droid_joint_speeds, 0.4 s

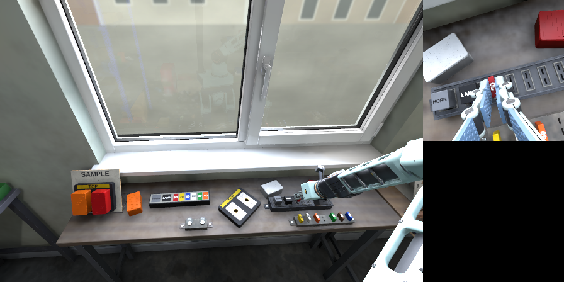R joints 39 49 24 110 22 2 116, 592 -118 78, 47 13 -88, 27 -96 0, 8. Torso joints 426. Base. Camera 5 154 777, 78 17 -60, 22 -98 0

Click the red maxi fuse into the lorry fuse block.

[0.00, 0.02, 0.00, -0.01, 0.00, -0.01, 0.00, 1.00, 0.000, 0.000, 0.000, 0.000]
